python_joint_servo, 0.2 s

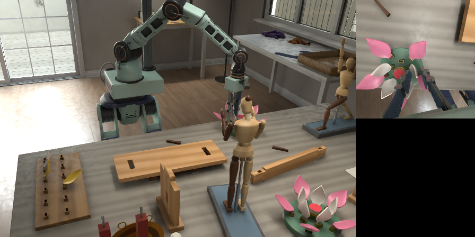R joints -33 45 23 89 -23 52 48, 398 411 107, 1 -2 -100, 29 -96 2, 30. Torso joints 375. Base. Camera 1578 -352 790, -82 33 -46, 37 93 2
arm.servo_j([-0.574, 0.782, 0.408, 1.549, -0.394, 0.903, 0.831])
arm.gripper.move(0.030)
torso.move(0.375)
base.move(0.000, 0.000, 0.000)

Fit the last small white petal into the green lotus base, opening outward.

arm.servo_j([-0.573, 0.778, 0.409, 1.549, -0.393, 0.907, 0.831])
